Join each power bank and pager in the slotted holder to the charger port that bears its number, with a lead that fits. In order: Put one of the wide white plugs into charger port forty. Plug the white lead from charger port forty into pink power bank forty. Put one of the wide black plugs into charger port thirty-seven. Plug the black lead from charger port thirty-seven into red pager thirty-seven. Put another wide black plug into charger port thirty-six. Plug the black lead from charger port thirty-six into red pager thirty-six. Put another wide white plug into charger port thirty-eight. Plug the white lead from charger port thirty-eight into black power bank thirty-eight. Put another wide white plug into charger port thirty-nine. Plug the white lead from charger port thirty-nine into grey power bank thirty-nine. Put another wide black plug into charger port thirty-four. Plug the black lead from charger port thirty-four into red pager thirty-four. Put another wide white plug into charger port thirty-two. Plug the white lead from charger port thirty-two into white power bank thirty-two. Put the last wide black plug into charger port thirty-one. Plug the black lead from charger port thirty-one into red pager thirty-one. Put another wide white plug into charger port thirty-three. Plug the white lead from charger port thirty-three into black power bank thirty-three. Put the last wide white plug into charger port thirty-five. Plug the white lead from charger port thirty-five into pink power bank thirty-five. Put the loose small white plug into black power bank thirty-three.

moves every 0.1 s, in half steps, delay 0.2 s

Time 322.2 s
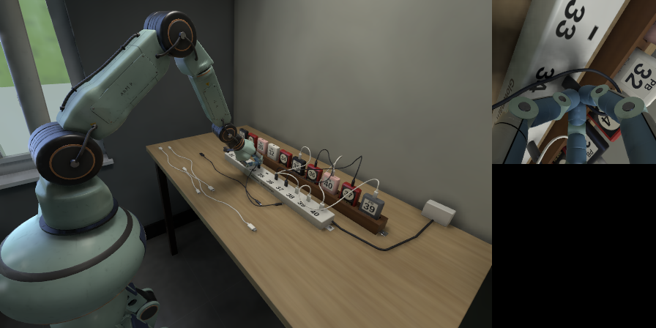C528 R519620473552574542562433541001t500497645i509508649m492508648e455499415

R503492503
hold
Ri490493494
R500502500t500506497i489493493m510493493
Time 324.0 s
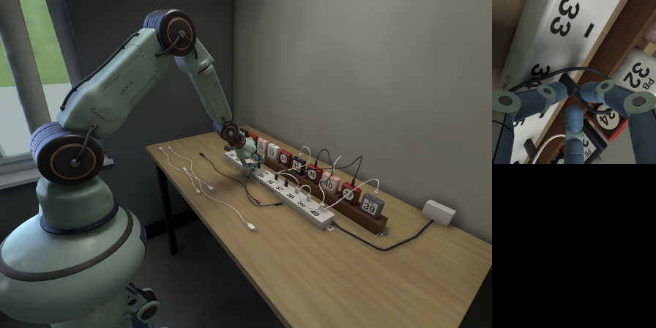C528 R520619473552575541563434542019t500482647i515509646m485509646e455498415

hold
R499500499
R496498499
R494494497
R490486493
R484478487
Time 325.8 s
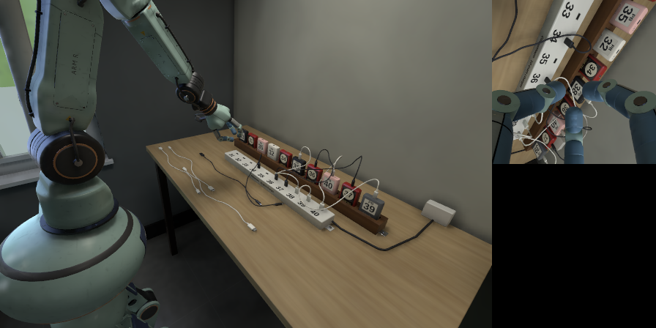C528 R494579455552575540562434543020t500482647i515509647m484509646e424470386

hold
hold
R500500500
B500495500
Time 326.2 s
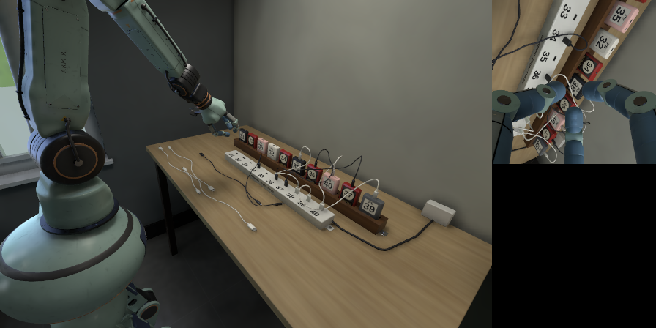C528 R491576453552575541562434542020t500482647i515509647m484509646e419468379

B501487500
B502479500
B502474499
B501472499
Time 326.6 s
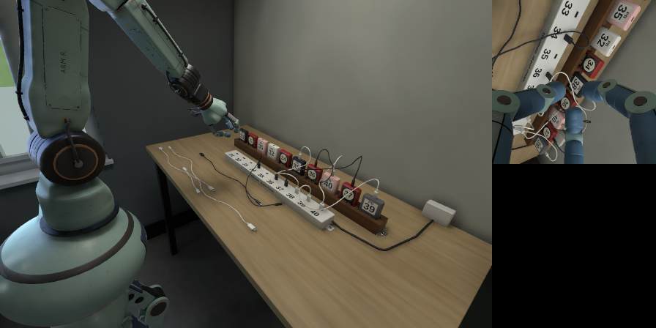C528 R494576450552575541562434542020t500482647i515509647m484509646e422468376

B501476500
B501483500
B501492500
hold
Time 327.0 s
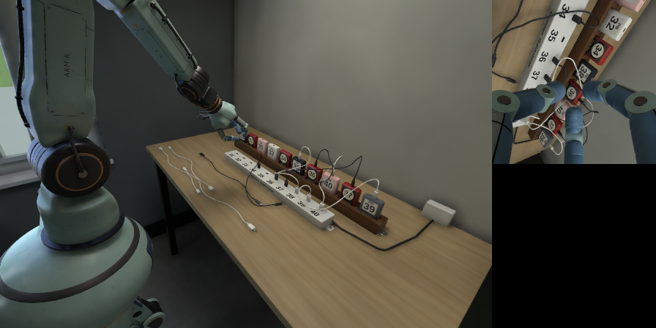C528 R501576441552575541563434542020t500482647i515509647m484509646e428468368

hold
hold
hold
hold
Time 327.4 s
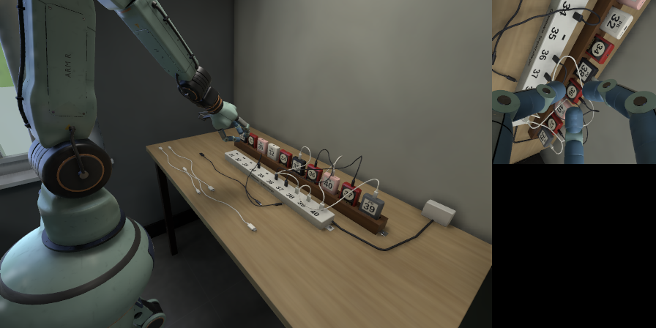C528 R501576441552575541562434542020t500482647i515509647m484509646e428468368

hold
hold
R504506496493486496500
R510514493486474492500
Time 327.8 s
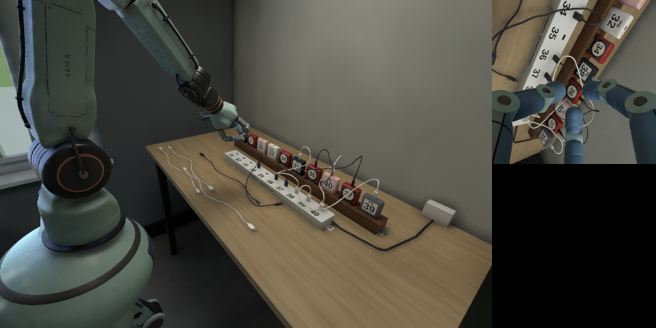C528 R501576441552575541562434542020t500482647i515509647m484509646e428468368

R511516491483468492500
R510516493482468490500
R510514493482470490500
R510514493483468492500
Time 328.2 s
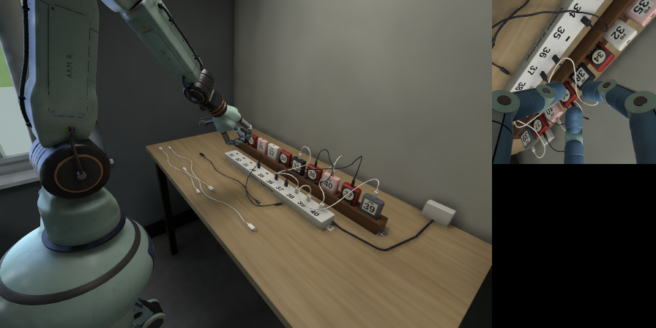C528 R503579439548577542547437562020t500482647i515509647m484509646e431468369

R510514493482470493500
R508514494484474493500
R506508497490484496500
R501504499493492499500
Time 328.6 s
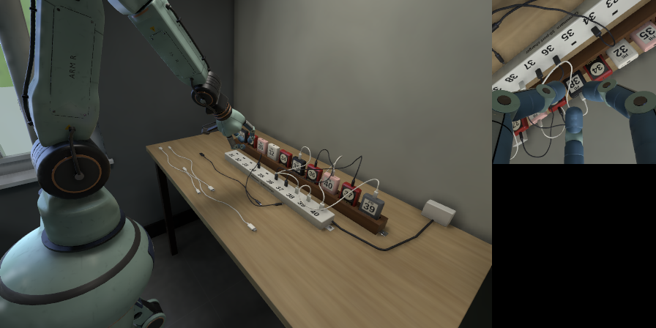C528 R505581438543580542530443576020t500482647i515509647m484509646e433469370

R504506496489486497500
R508512494482478493500
R511514494477474492500
R508512494476472490500
